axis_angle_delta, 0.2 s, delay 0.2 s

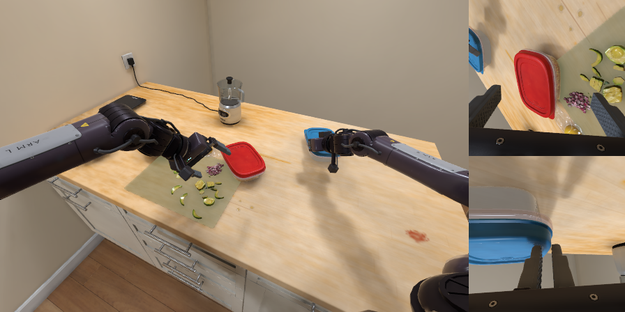R 649 -561 73, 77 -16 -62, 20 98 0, 11. L 580 -122 169, 19 -64 -75, 9 77 -63, 110. Camera 135 -32 595, 70 -26 -66, -34 -94 0

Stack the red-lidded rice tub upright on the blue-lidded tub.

right position: -5.8 5.9 -0.1; rotation: -0.04 -0.13 0.99 2.8; gripper: 0.8
left position: 0.1 0.0 -0.1; rotation: 0.32 0.89 -0.32 0.1
